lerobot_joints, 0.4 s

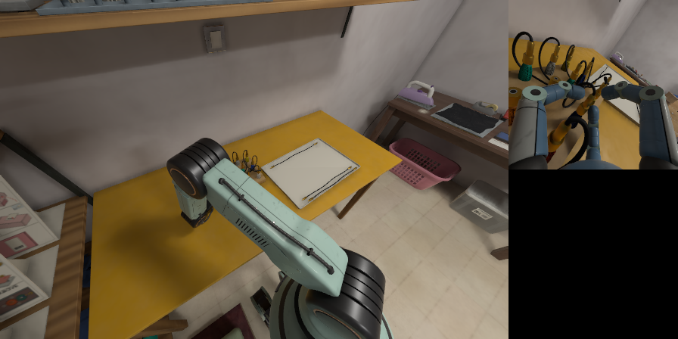R joints -22 56 102 93 -90 74, 489 -49 101, 32 -94 -6, -95 -32 3, 28, tips 0 -22 133, 19 10 133, -19 11 133. Torso joints 266. Base. Head -34 49. Camera 38 166 713, 55 -37 -75, -56 -83 0
{"j1.pos": -22.3, "j2.pos": 56.0, "j3.pos": 101.9, "j4.pos": 93.4, "j5.pos": -90.3, "j6.pos": 74.2, "grip.pos": 20, "thumb_x.pos": 0.0, "thumb_y.pos": -22.0, "thumb_z.pos": 132.8, "index_x.pos": 18.7, "index_y.pos": 10.5, "index_z.pos": 132.5, "middle_x.pos": -19.3, "middle_y.pos": 11.4, "middle_z.pos": 132.7, "t1.pos": 266.4, "forward.pos": 0.0, "left.pos": 0.0, "turn_left.pos": 0.0, "pan.pos": -34.1, "tilt.pos": 48.8}

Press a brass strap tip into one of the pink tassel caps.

{"j1.pos": -23.5, "j2.pos": 51.3, "j3.pos": 104.4, "j4.pos": 94.4, "j5.pos": -90.9, "j6.pos": 72.0, "grip.pos": 19, "thumb_x.pos": 0.0, "thumb_y.pos": -21.4, "thumb_z.pos": 132.7, "index_x.pos": 18.2, "index_y.pos": 10.9, "index_z.pos": 133.1, "middle_x.pos": -19.0, "middle_y.pos": 10.7, "middle_z.pos": 132.9, "t1.pos": 266.5, "forward.pos": -0.1, "left.pos": 0.1, "turn_left.pos": 0.0, "pan.pos": -34.0, "tilt.pos": 48.8}
